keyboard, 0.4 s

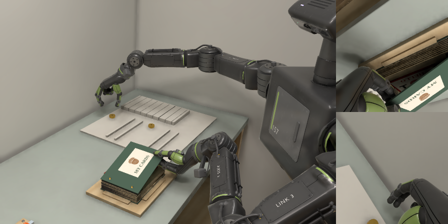R -206 608 1346, 0 100 -1, -100 0 7, 48, tips 15 15 124, 23 78 125, 7 79 125, -10 40 66, -21 39 59. L 5 587 927, -91 -3 41, -7 -97 -22, 0, tips 15 -39 124, 24 -53 126, 6 -53 125, -10 -43 56, -22 -41 51. Base. Camera 1528, 3 42 90, 100 -7 0

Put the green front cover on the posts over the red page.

R> d10 f34 s5 x10 index 0 -1 0 middle -1 0 0 L> d4 r2 w8 k3 l5 z9 thumb 0 14 3 index 1 -12 3 middle 0 -8 0
